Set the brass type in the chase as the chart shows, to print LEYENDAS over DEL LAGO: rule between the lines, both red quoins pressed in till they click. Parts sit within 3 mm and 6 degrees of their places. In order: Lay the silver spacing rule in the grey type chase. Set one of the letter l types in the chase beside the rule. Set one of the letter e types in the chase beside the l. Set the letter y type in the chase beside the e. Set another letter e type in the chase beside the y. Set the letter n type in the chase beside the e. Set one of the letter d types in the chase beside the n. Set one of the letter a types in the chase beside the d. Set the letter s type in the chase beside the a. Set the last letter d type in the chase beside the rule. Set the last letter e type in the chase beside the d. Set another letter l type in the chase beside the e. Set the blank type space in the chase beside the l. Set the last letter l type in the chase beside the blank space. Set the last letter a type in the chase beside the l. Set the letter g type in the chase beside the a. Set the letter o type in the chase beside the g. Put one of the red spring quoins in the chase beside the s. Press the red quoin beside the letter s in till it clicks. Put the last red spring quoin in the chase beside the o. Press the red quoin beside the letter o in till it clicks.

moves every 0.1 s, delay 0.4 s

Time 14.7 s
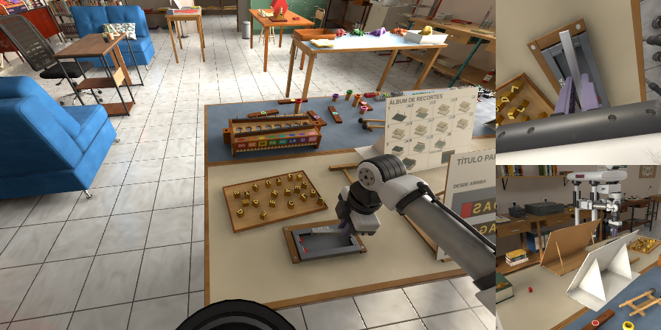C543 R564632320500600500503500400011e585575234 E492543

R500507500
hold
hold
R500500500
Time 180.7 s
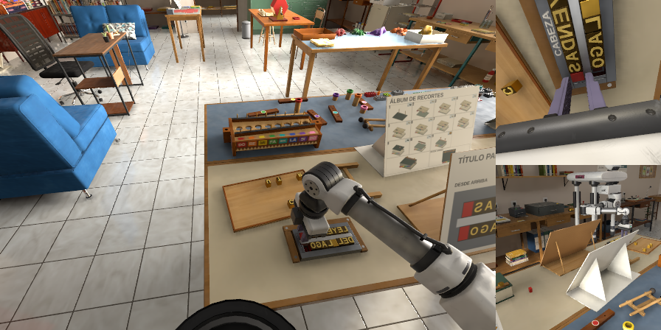C543 R539641323500600500514500401023e586584247 E492543

R500504500
R500506500
R500506500
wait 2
R500501500
R500500500
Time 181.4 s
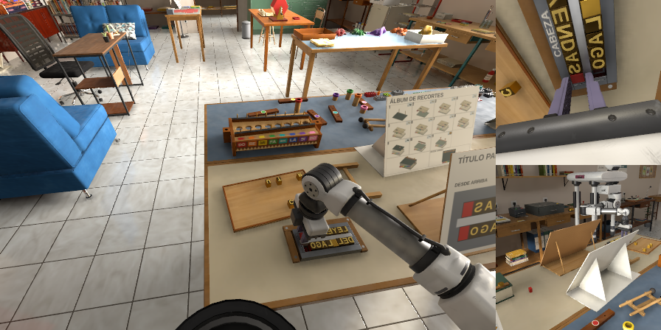C543 R539642323500600500514500401023e586585247 E492543

hold
hold
R500500500500500500497
hold
hold
R500500500500500500497
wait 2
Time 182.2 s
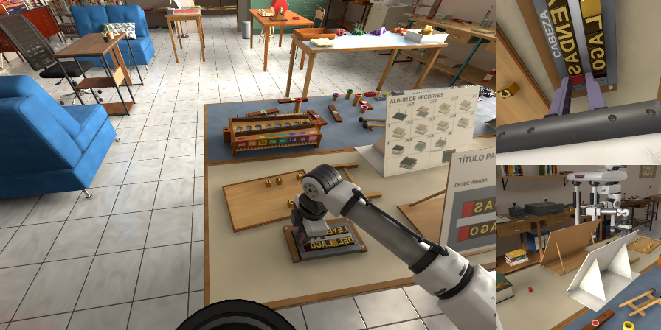C543 R539643323500600500514500401023e586585247 E492543

hold
hold
R500500500500500500490
R500500500500500500490
R500500500500500500490
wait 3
